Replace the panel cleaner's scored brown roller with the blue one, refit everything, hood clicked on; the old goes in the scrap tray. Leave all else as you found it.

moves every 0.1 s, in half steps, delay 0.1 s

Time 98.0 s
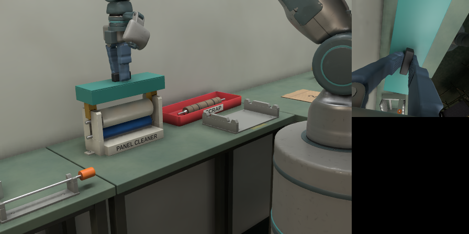C517 R459566547500600500568500427017e533464500

R503508500
R503508500
R504508499
R504508499
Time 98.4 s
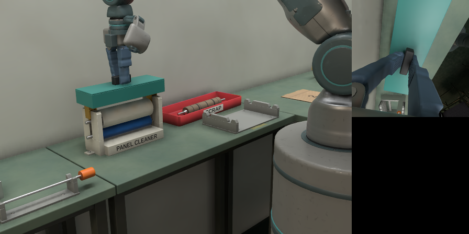C517 R459568547500600500568500427017e533465500

R503508500
R501508499
R501508499
R504508499
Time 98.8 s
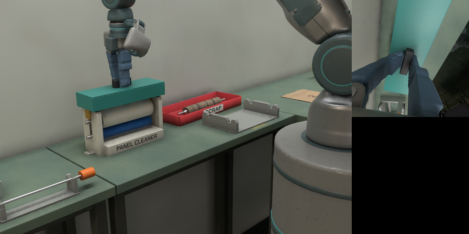C517 R459571547500600500568500427017e532465501

R503508500
R503506500
R503506500
R503506500
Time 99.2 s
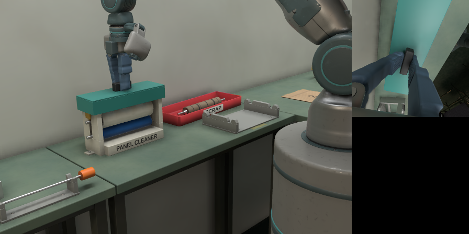C517 R459573547500600500568500427017e531466501

R503508500
R501508499
R501510499
R501514499
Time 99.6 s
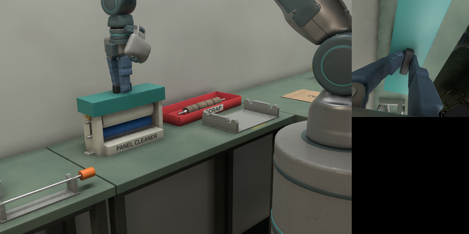C517 R459575547500600500568500427017e531467502

R501520499
R503524500
R503528500
R501534499
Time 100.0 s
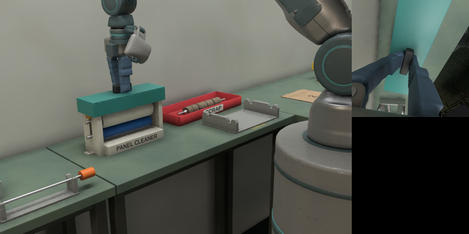C517 R459575547499600500568501427017e531467502

R501536499
R500498500500500500500
hold
hold
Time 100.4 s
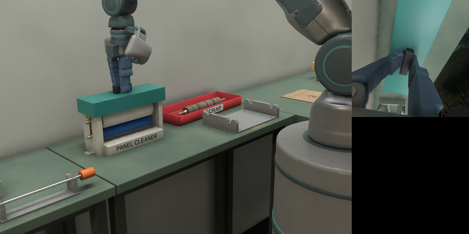C517 R459575547499600500568501427017e531467502

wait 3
R501494499501500499500
R501492499
R501490499
hold
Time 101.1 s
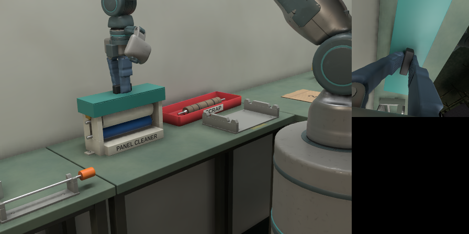C517 R459575547500600500568500427017e531467502

hold
hold
hold
R504496499500500500500
hold
hold
hold
R503496500
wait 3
R503498500500500500525
hold
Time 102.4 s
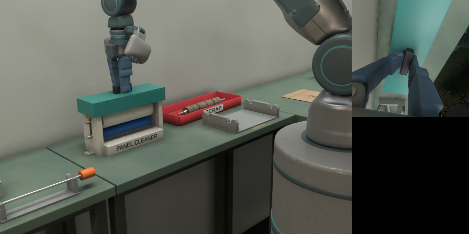C517 R459575547500600500568500427017e531467502

hold
hold
R503492500
R506474497
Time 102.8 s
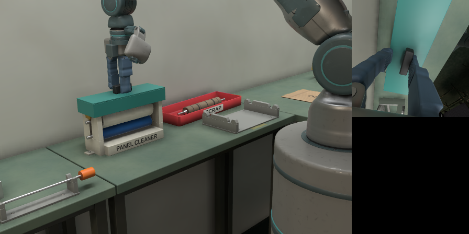C517 R459575547500600500568500427042e531467502

R506452494
R510430490
R516422485
R526422472
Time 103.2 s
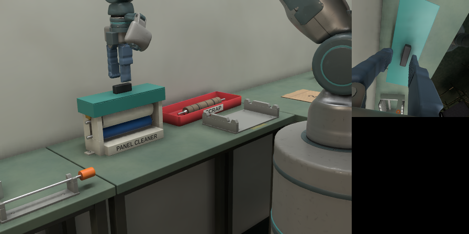C517 R460564546500600500568500427042e534463499

R536432463
R536450466
R528468474
R515484486
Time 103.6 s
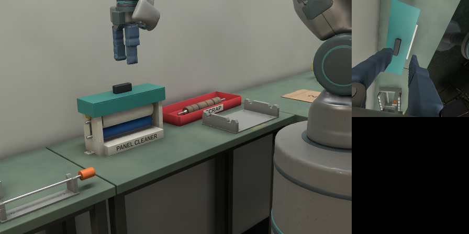C517 R467552539499600500568501427042e543455493

hold
hold
hold
hold
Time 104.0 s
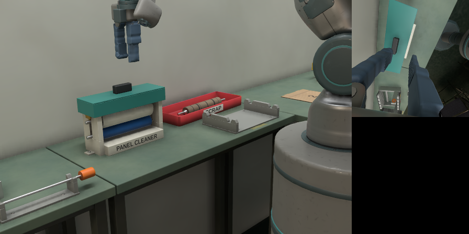C517 R467551538500600500568500427042e544454491

hold
hold
hold
hold
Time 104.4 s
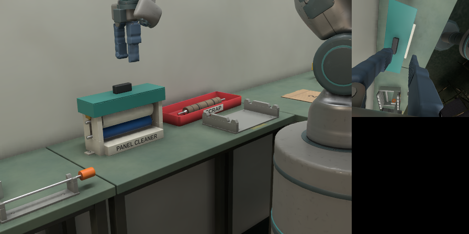C517 R467551538500600500568500427042e544454491

hold
hold
hold
hold
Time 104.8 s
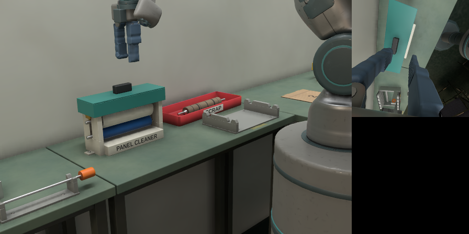C517 R467551538500600500568500427042e544454491

done
